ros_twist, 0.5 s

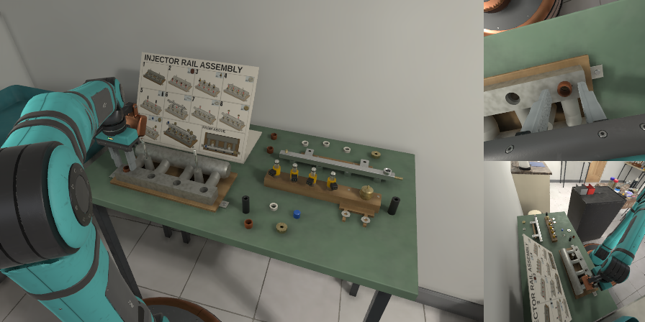R 249 394 64, -1 0 -100, -50 87 0, 40. Camera 50 -420 671, 48 62 -62, 78 -63 -3

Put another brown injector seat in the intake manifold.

twist: {linear: {x: 0.061, y: -0.142, z: 0.065}, angular: {x: 0.00, y: 0.00, z: 0.00}}
gripper: {position: 0.040}
